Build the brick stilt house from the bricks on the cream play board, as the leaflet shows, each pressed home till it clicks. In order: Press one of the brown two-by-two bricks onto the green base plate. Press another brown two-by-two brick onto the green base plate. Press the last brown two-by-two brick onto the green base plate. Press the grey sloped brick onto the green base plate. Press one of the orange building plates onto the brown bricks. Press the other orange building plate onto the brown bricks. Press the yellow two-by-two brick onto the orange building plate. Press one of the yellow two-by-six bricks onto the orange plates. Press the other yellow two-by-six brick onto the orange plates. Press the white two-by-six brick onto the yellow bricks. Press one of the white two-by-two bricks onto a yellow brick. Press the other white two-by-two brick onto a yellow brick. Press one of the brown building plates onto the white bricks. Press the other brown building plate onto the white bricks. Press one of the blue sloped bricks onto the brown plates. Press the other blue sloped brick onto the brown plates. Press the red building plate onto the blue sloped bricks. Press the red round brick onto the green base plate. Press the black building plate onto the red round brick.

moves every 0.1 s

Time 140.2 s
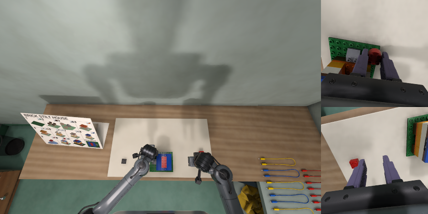C567 R548705251500600500400500499039e574633170 L483724261500600500500500600030e430643194 E500568

R500500500 L502505498
hold
hold
hold
hold
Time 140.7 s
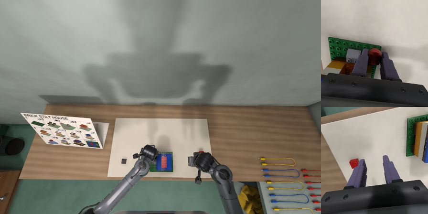C567 R548705251500600500400500499039e574633170 L483725261500600500500500600030e430643194 E500568

L500505500
L500509499
L500508499
L500507500
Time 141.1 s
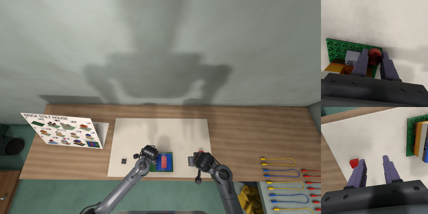C567 R548705251500600500400500499039e574633170 L483728261500600500500500600030e431643194 E500568

L500508501
L500511500
L500509500
hold
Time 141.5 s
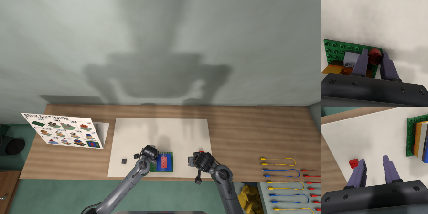C567 R548705251500600500400500499039e574633171 L483729261500600500500500600030e432643194 E500568

hold
R501500500 L500505500
L500502500500500500510
L500501500500500500508
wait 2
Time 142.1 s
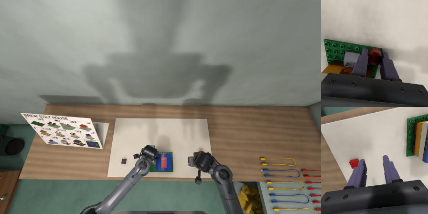C567 R548705251500600500400500499039e574633170 L483729261500600500500500600030e432643194 E500568

hold
hold
hold
hold
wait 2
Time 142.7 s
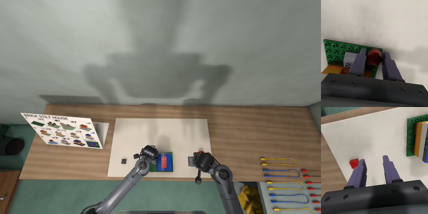C567 R548705251500600500400500499039e574633170 L483729261500600500500500600038e432643194 E500568

L500490500
L499478500
L494468499
L486464496500500500507
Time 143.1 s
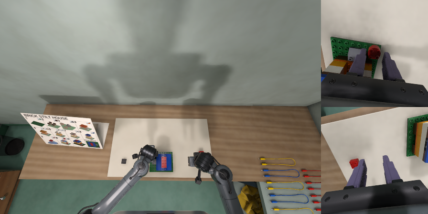C567 R548705251500600500400500499039e574633170 L482721261500600500500500600038e427643193 E500568

L469473492500501500500
L454487489
L447498487499502500500
L447505487500502500500
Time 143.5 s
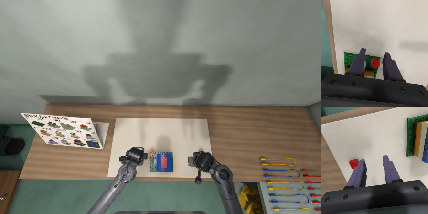C567 R548705251500600500400500499039e574633170 L468713257500600500501500600040e422638179 E500568

L447510488500502500500
L448513488e528488470
L454515489500501501500e528491480
L462516491e522495490
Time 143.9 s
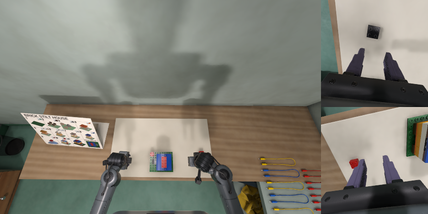C567 R548705251500600500400500499039e574633171 L442719250500600500504500600045e433633166 E500568

L474515494e513499497
L485512497501501500500e505501500
L494507499e500501501
Le499500501
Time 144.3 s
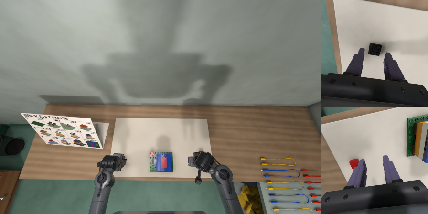C567 R548705251500600500400500499039e574633171 L435723248500600500505500600045e438632165 E500568

hold
hold
L500509500
L500518500
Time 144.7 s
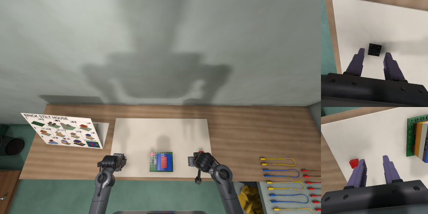C567 R548705251500600500400500499039e574633171 L434724249500600500505500600045e437633166 E500568

L501518500
L501514500
L500509500
L500504500
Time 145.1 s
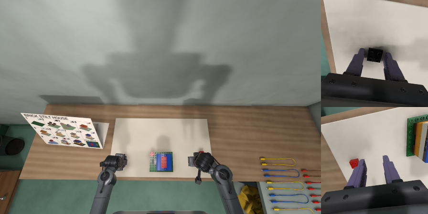C567 R548705251500600500400500499039e574633171 L435732249500600500505500600045e436634168 E500568

L500501500
hold
L500500500500500500460
L500500500500500500460
L500500500500500500460
hold
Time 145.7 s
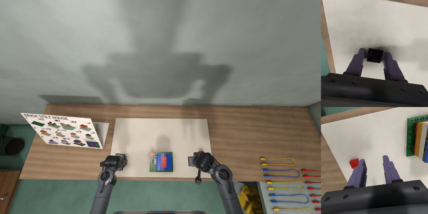C567 R548705251500600500400500499039e574633171 L435732249500600500505500600043e436634169 E500568

hold
L500500500500500500464
hold
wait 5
L500490500
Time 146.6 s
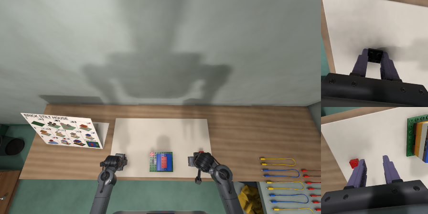C567 R548705251500600500400500499039e574633171 L435732249500600500505500600031e436634169 E500568

L500477500
L503466500
L510460502
L527466507500499500500
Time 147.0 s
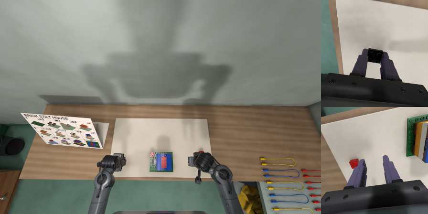C567 R548705251500600500400500499039e574633171 L437718249500600501505499600031e436631164 E500568

L543479511499498500500
L552492513499498500500
L554502513500498500500
L554509512
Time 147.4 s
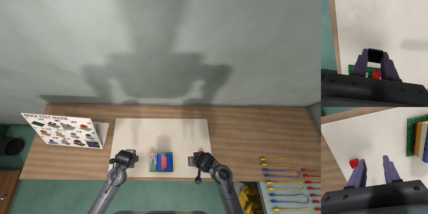C567 R548705251500600500400500499039e574633171 L458713254499600500502500600031e421636175 E500568

L553512512500499499500
L548513511500498499500
L541513510
L529510507500499500500
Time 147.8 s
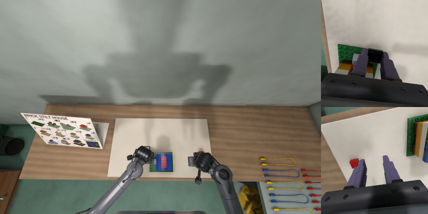C567 R548705251500600500400500499039e574633171 L478719260500600500500500600031e424642191 E500568

L518507504e515504510
L508506501e511502502
L503505500e505501500
L499502501500500500500e501500500
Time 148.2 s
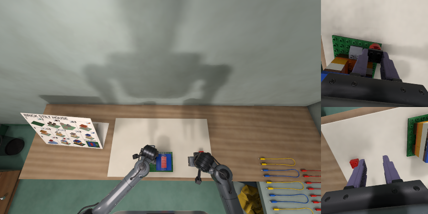C567 R548705251500600500400500499039e574633171 L483722261500600500499500600031e429643194 E500568

hold
hold
hold
L500505500
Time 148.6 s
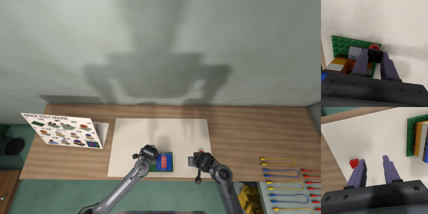C567 R548705251500600500400500499039e574633171 L483722261500600500499500600031e429643193 E500568

L500509500
L501508500
L500507500
L499508500
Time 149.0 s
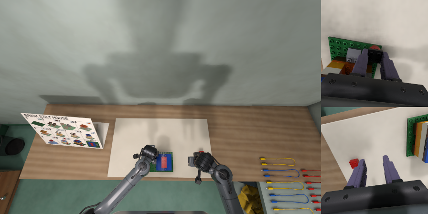C567 R548705251500600500400500499039e574633171 L483725261500600500499500600031e431643194 E500568

L500511500
L500510500
hold
hold
L500505500
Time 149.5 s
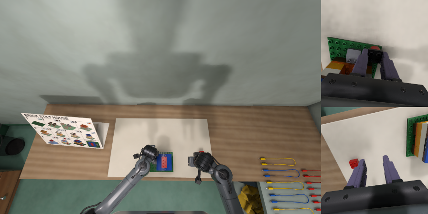C567 R548705251500600500400500499039e574633171 L483726261500600500499500600031e431643194 E500568

L500502500500500500510
L500501500500500500508
hold
hold
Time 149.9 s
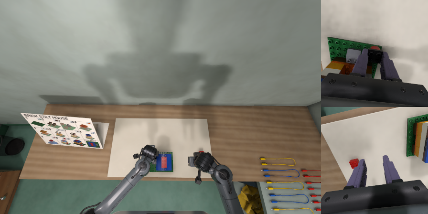C567 R548705251500600500400500499039e574633171 L483726261500600500499500600032e431643194 E500568

hold
hold
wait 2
L500491500
L498482500
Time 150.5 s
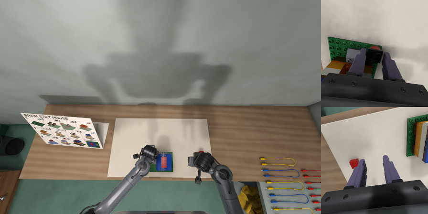C567 R548705251500600500400500499039e574633171 L483725261500600500499500600039e430643193 E500568

L488476500
L476473500
L466474500
L461476500
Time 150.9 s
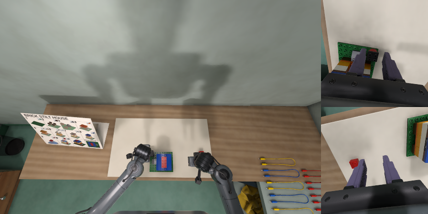C567 R548705251500600500400500499039e574633171 L474713261500600500499500600039e424641188 E500568

L463480499
L467484499
L476489500
L484494501
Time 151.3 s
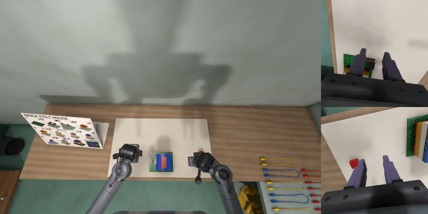C567 R548705251500600500400500499039e574633171 L460706260500600500499500600039e423638179 E500568

L492498501
hold
hold
hold
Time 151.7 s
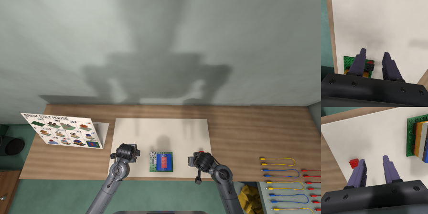C567 R548705251500600500400500499039e574633171 L458705260500600500499500600039e423638178 E500568

hold
hold
hold
hold
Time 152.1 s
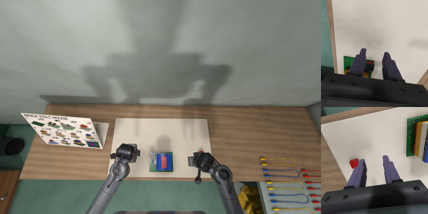C567 R548705251500600500400500499039e574633171 L458705260500600500499500600039e423638178 E500568

hold
hold
hold
hold
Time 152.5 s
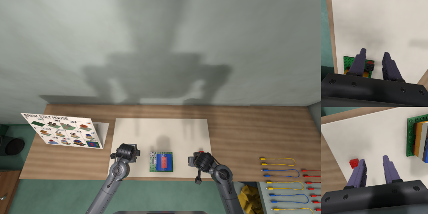C567 R548705251500600500400500499039e574633171 L458705260500600500499500600039e423638178 E500568

done
